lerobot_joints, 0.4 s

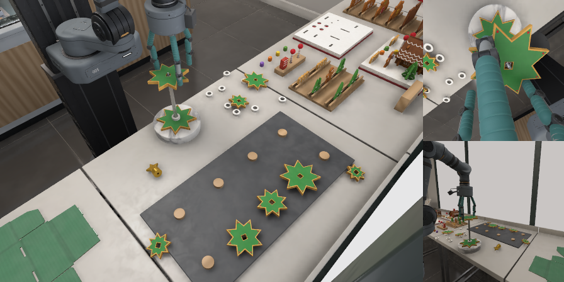R joints -27 22 1 109 -24 84 -22, 466 98 216, -1 0 -100, 5 -100 0, 95. Torso joints 712. Base. Camera 1048 -294 725, -48 42 -77, 69 72 -3
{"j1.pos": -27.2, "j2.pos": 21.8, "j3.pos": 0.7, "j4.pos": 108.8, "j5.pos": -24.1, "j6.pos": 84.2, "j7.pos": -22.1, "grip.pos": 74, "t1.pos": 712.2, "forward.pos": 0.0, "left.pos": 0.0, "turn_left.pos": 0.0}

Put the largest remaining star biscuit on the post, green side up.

{"j1.pos": -29.3, "j2.pos": 22.3, "j3.pos": 2.3, "j4.pos": 111.6, "j5.pos": -24.9, "j6.pos": 79.2, "j7.pos": -17.6, "grip.pos": 72, "t1.pos": 712.2, "forward.pos": 0.0, "left.pos": 0.1, "turn_left.pos": 0.0}
